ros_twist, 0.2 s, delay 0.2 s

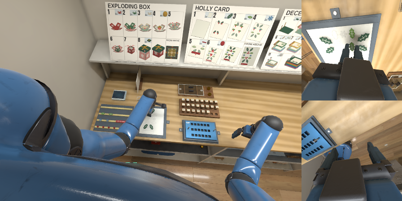R 521 -367 117, 0 0 -100, 0 -100 0, 94. L 501 204 40, 0 0 -100, 100 3 0, 18. Base. Head 23 58. Camera 94 27 919, 49 21 -85, 39 -92 0

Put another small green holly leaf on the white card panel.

right_twist: {linear: {x: 0.000, y: 0.000, z: 0.000}, angular: {x: 0.00, y: 0.00, z: 0.00}}
right_gripper: {position: 0.094}
left_twist: {linear: {x: 0.015, y: -0.033, z: -0.012}, angular: {x: 0.01, y: 0.01, z: 0.00}}
left_gripper: {position: 0.000}
cmd_vel: {linear: {x: 0.000, y: 0.000}, angular: {z: 0.00}}
head: {pan: 0.00, tilt: 0.00}
